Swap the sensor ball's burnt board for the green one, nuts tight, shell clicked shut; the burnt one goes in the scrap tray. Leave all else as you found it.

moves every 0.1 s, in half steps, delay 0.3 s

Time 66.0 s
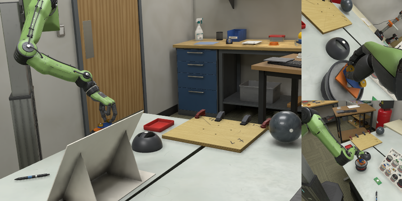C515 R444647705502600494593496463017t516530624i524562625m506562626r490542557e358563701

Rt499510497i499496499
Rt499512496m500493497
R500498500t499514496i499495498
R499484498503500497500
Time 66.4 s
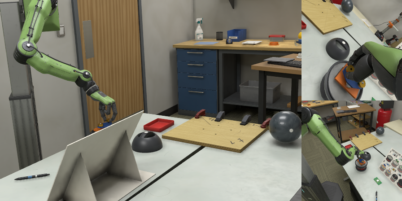C515 R444646705502600494593496463018t516529624i523562625m506562625r490543555e358562700

R498468501506498494500
R500470525507492495500t499512497i500496499
R506484557503484497500t499509498i500497500m500494498
R508518576498480501500
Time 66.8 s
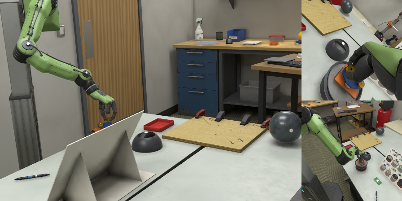C515 R444644705503600495593495463017t516529624i523562625m506562625r490543555e358561699

R510550583496480501500i499497499
R509568586497478503500t500509498
R509570586499478503500t501511497m499493497
R508572582499478503500t501512497i499496499m499492497
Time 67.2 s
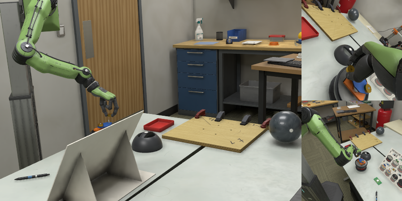C515 R446645717505600497596494474018t515529624i524562625m507562626r490543555e357562701

R508572582499478503500t501514496m499492496
R508572582499478503500i499495498
R508570582498480501500
R505564568498482501500
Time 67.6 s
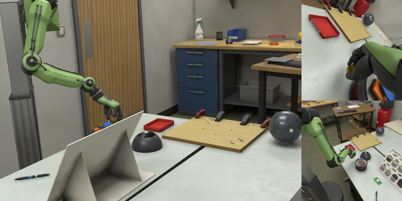C515 R448662737503600495600496492017t515530624i523562625m506562626r490543555e357582727

R505552549498488501500
R501542527501494502500
R500534513501498502500t501510497i499496499m500494497
R499520504500498500500t500504499i500499500m500498499
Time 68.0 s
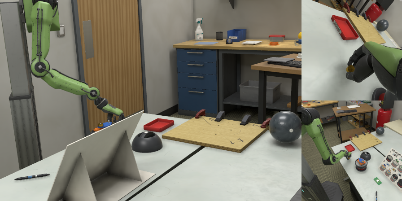C515 R449674750503600494600497504017t515530624i523562624m506562625r490543555e361588739

Rt500499500i500501500m500501500
Rt500498500i500502500m500502500
Rt501496501i500503500m500502500
Rt501495501i500504500m500503500
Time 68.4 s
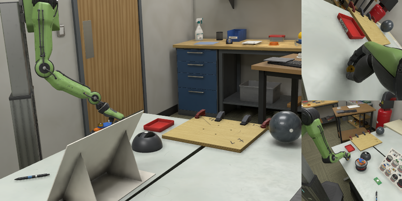C515 R450680752503600494600497506018t514529624i524562625m506563625r490543555e366589744

Rt501492501i500507500m500507500r500498504
Rt502491501i500505501r500499505
Rt502490501r500499505
Rt502490501i500501500m501501500r500499506
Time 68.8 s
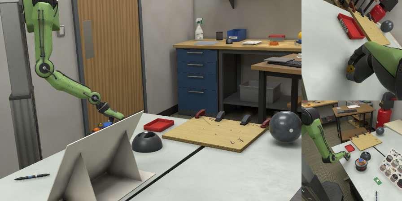C515 R450680753503600494600497506024t514528624i524568625m506568625r490543556e366589744

Rr500499505
Rt502492501r500499504
hold
hold
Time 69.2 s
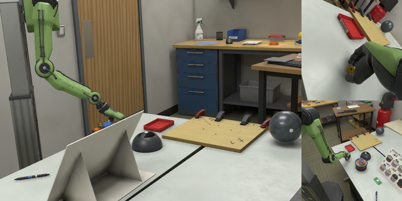C515 R450680753503600494600497506033t515523624i524571625m506572625r490541563e366589744

R497492497499500503500
R496476495499502504500t501497500i500501500
R503452480503512503500t499507499i500499500m500497499
R504438463509526501500t500514498i500496500m500495499r500500498
R504428446513538500500t499502500i500500501m500499500r500500501
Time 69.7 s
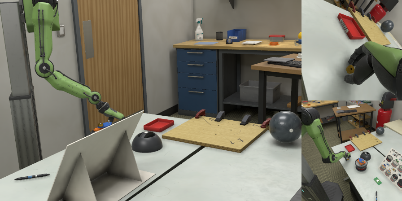C515 R450679753502600494600498506038t516518625i524571625m507572625r490540566e365589744

R505426437515544501500t500504500i500497500m500498500r500500499
R508422432515548499500t499497501i500501500m500502501r500500501
R508422432513550500500
R505424430509552501500r500500501
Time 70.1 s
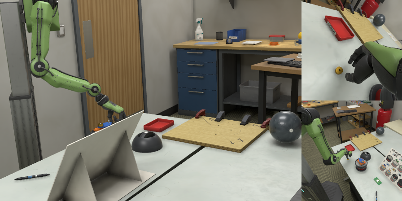C515 R450667746500600500599500489027t516527623i524569625m507568625r490540565e361586735

R502428429505554502500
R493438422499560504500
R483452417496566506500
R474470414492570507500
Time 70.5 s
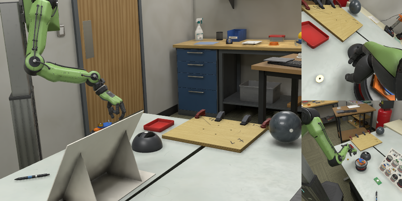C515 R451651732502600509589503455031t515524624i524570625m507570626r490540566e360579720

R465486413490572508500
R457500414489574504500
R452510417487572500500
R456512429488562496500
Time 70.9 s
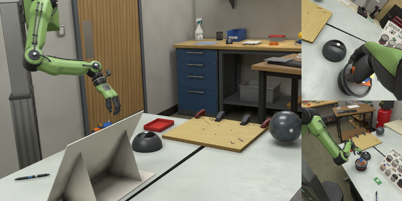C515 R447640712501600505553504415031t515524624i524570625m507570626r490540566e364571709

R465510444491548493500
R480504469494528496500
R492500490
hold
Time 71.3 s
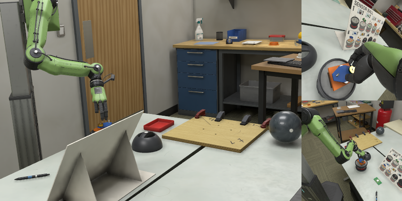C515 R439641698503600498512498401031t515524624i524570625m507570626r490540566e366570707

hold
hold
R500514500503500501500
R502526499503500503500
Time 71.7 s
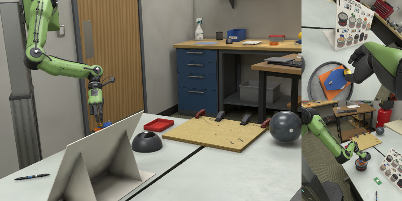C515 R436642694504600495499495400031t515524624i524570625m507570626r490540566e366570707

R502528499503500503500
R503520501503500503500
R500512500
hold
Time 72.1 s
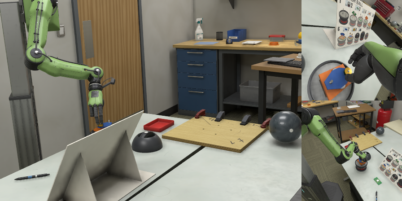C515 R436645693503600496499496400031t515524624i524570625m507570626r490540566e366571708

hold
Rt500505500i500496500m500495500
Ri500495500m500494500
Rt500505500i500495500m500494500
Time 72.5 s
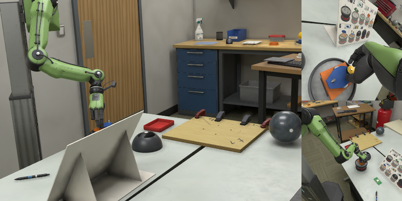C515 R437648693502600498499498400031t515524624i524570625m507570626r490540566e367572710

Rt500505500i500495500m500494500
Rt500500499i500495500
R500500500t500505498i500498499m500497498
Rt501514496i499496498m499494496r500500497
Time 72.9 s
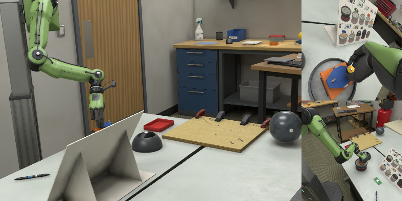C515 R437648694502600498499498400022t515527625i524565625m507564626r490540566e367572710

Rt502522493i499493497m499491495
Rt502523493i499493498m499490496r500500497
Ri499493498r500500497
Rt501518494i499494498
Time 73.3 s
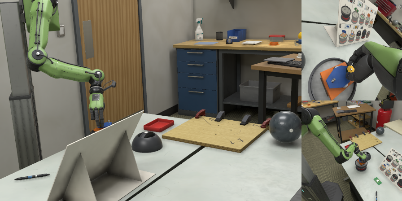C515 R437648694502600498499498400017t515530624i523561624m506562625r490540564e367573710

Rt501520494i499493498r500500497
Rt501521493m500489496r500501497
R499498498500494500500
R499498498501468502500r500501497
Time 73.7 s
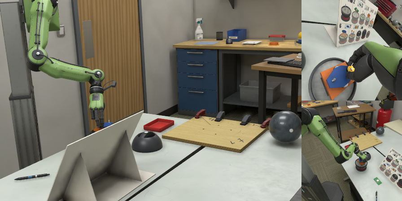C515 R437648694502600498499498400016t515530624i524560624m506562625r490540561e367573710

R499500498503440503500
R499498498503418501500
R499498498501406502500r500501499
R499500498500398500500
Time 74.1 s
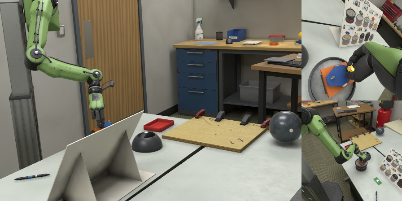C515 R437648694501600499521499402016t516530624i524560624m507562625r490542557e364569706

R500500500497396499500
R500500500494398500500
R500498500489402498500t498522492r500501500
R498498501480408498500
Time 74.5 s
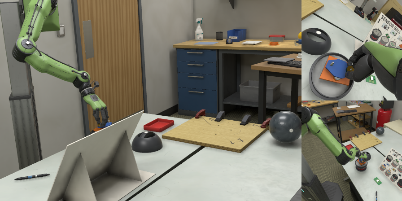C515 R436648694500600499580499440016t517530624i524560625m507561625r490543556e358556696

R498500501476422498500
R500500500482452498500
R499498498491478499500
R501500497496492499500t497521493i498492497
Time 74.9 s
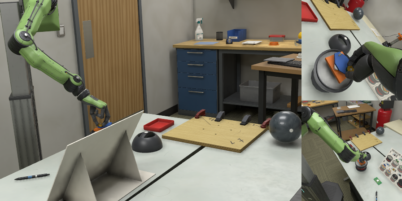C515 R436648694504599490600495495016t517530624i524561625m507562626r490543556e358550692

hold
hold
hold
Rt498515495i499494498m499492496
